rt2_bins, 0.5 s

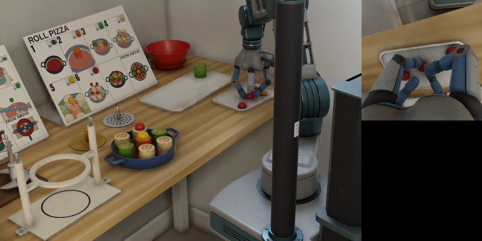R 493 -325 24, 1 -1 -100, 75 66 0, 21, tips 0 -14 155, 21 0 125, 0 25 160, -21 0 125. Camera -734 979 812, 70 -57 -44, -65 -76 -5

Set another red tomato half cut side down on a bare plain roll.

0 128 129 140 128 128 128 245 128 127 130 128 128 128 128 129 128 128 128 128
